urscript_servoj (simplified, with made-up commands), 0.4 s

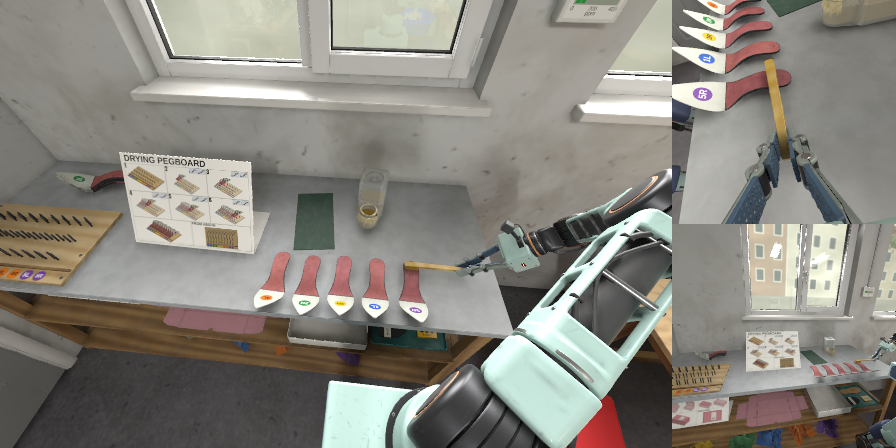R joints 47 67 9 75 24 69 36, 478 -195 47, 1 68 -74, 100 -2 -1, 13. Torso joints 404. Base. Head 6 49. Camera -2 143 757, 66 7 -75, 10 -99 0
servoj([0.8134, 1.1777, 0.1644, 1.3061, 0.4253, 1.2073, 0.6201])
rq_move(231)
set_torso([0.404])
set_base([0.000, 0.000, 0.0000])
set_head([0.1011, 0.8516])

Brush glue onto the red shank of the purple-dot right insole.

servoj([1.0205, 1.0792, 0.2478, 1.6387, 0.4833, 0.9668, 0.2700])
rq_move(238)
set_base([0.000, 0.000, 0.0001])
set_head([0.0982, 0.8502])
